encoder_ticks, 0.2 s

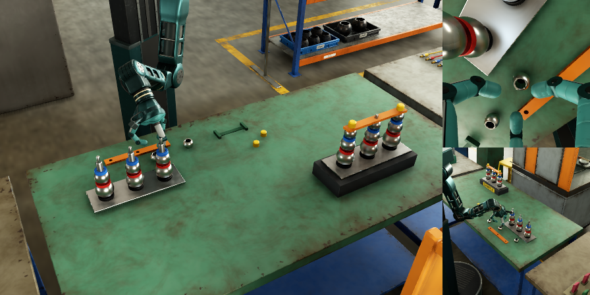R joints 76 10 116 40 -95 136, 260 -343 888, 14 -4 -99, -95 28 -14, 45, tips 0 -31 136, 27 15 136, -27 15 136. Torso joints 677. Base. Camera 1148 -1167 1806, -47 63 -62, 80 60 0
2909,2160,3370,2505,968,3591,45,0,-31,136,27,15,136,-27,15,136,677,0,0,2048

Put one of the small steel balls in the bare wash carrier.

2907,2147,3347,2503,992,3565,45,0,-31,136,27,16,136,-27,16,136,677,0,0,2048
